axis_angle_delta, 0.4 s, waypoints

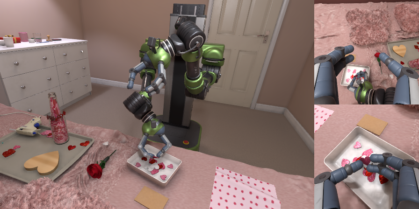R 814 74 639, 65 31 -69, 42 -91 0, 9, tips 0 -15 129, 12 14 130, -12 6 131. L 840 23 921, 74 -19 -64, -25 -97 0, 54, tips 0 36 145, 12 -35 147, -12 -35 147. Camera 1303 211 1099, -87 -25 -42, -30 95 5

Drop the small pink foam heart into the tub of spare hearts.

right position: 0.1 -0.2 0.0; gripper: 0.0; thumb: 0.0 0.3 -0.1; index: 0.0 -0.1 0.0; middle: 0.0 -0.3 -0.1
left position: 0.1 -0.2 0.0; gripper: 5.4; thumb: 0.0 0.0 0.0; index: 0.0 0.0 0.0; middle: 0.0 0.0 0.0
